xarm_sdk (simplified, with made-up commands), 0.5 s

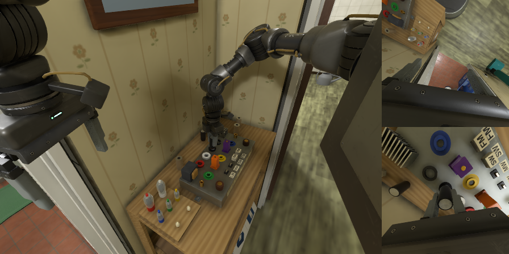R 430 -469 100, 0 0 -100, -68 73 0, 29. L 558 62 453, 0 0 -100, 0 100 0, 110. Base. Camera 308 203 671, 26 -77 -58, -96 -28 -6
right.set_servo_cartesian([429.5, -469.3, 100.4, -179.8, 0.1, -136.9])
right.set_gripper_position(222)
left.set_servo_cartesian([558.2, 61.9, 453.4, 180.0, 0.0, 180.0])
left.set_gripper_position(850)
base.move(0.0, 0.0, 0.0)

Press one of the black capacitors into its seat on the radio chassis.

right.set_servo_cartesian([430.1, -468.3, 81.0, -179.7, -0.1, -136.9])
right.set_gripper_position(3)
left.set_servo_cartesian([558.6, 61.8, 453.2, 180.0, 0.0, 180.0])
